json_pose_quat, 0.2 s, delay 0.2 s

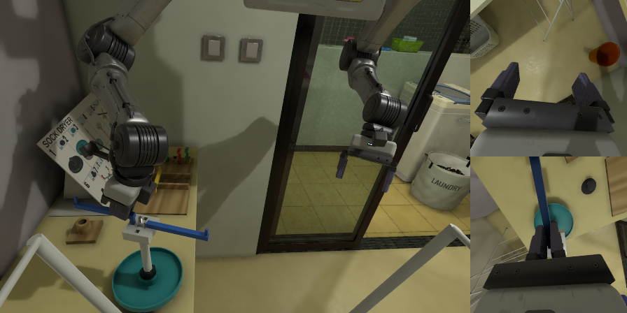R 412 -312 243, 1 -35 -94, -100 -2 0, 10. L 196 198 274, 48 -12 -87, -42 -90 -11, 94. Base. Camera 777 -31 645, -84 -13 -53, -20 98 8
{"right": {"position": [0.412, -0.312, 0.243], "rotation": [0.124, 0.703, -0.689, 0.127], "gripper": 0.010}, "left": {"position": [0.196, 0.198, 0.274], "rotation": [0.001, 0.941, -0.221, 0.258], "gripper": 0.094}, "base": [0.000, 0.000, 0.000]}

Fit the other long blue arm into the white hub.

{"right": {"position": [0.412, -0.312, 0.232], "gripper": 0.000}}
